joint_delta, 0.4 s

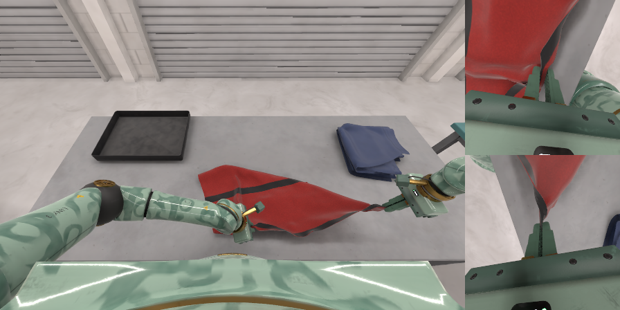R joints 37 86 -72 95 111 -62 -70, 294 -496 990, -1 18 -98, 100 2 -1, 3. L joints 45 13 -106 89 48 -53 31, 263 -65 867, 8 -41 -91, -98 -18 -1, 11. Torso joints 526. Base. Head 0 54. Camera 94 0 1553, 58 0 -81, 0 -100 0

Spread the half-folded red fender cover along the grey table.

R500500500500500499500497 L434500549513436448638494 B500500500 E501500
